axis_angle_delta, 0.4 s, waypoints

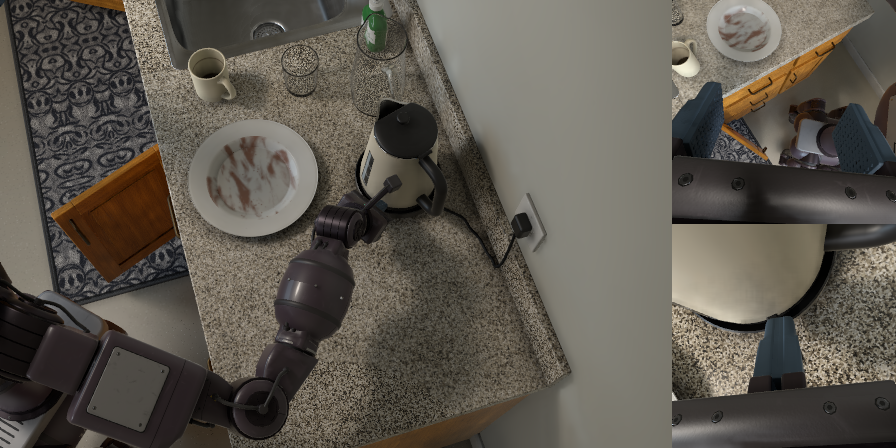R 631 -578 63, 65 -15 -74, -23 -97 0, 0. L 452 58 467, 5 -78 -62, -100 -9 3, 94. Camera 49 -788 1480, 34 18 -92, 47 -88 1

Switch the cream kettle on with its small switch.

right position: 0.0 0.0 -1.5; rotation: -0.11 -0.82 0.56 0.1; gripper: 0.0
left position: 0.0 0.0 0.0
